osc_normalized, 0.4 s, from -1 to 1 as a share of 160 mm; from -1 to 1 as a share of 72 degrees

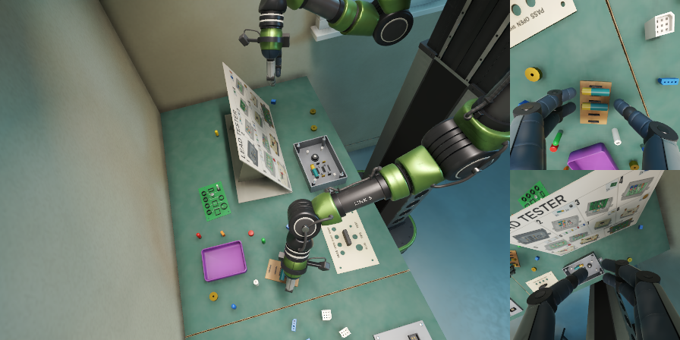R 339 -228 347, 0 0 -100, -50 -86 0, 19, tips 0 -19 145, 12 18 147, -12 18 147. L 491 228 58, 0 0 -100, 64 77 0, 53, tips 0 36 145, 12 -35 147, -12 -35 146. Base. Camera 592 390 926, -13 -51 -85, -92 38 -9

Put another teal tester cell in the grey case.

[0.000, 0.000, 0.000, 0.000, 0.000, 0.000, 0.69, 0.000, 0.000, 0.000, 0.000, 0.000, 0.000, 0.000, 0.000, 0.000, 0.005, 0.012, -0.055, 0.000, 0.001, 0.007, 0.15, 0.000, 0.000, 0.000, 0.000, 0.000, 0.000, 0.000, 0.000, 0.000, 0.000, 0.000, 0.000]
